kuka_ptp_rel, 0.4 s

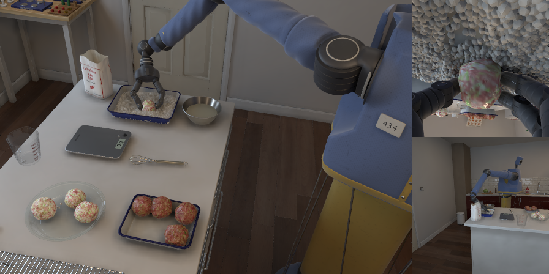R joints 66 114 -145 63 46 74 -18, 29 -988 941, 55 49 -67, -68 74 -1, 49, tips 0 -36 176, 15 35 177, -15 36 178. Torso joints 805. Base. Camera 1088 -60 1890, -67 -40 -62, -55 83 6

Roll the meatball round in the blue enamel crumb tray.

GRIP(34.5)
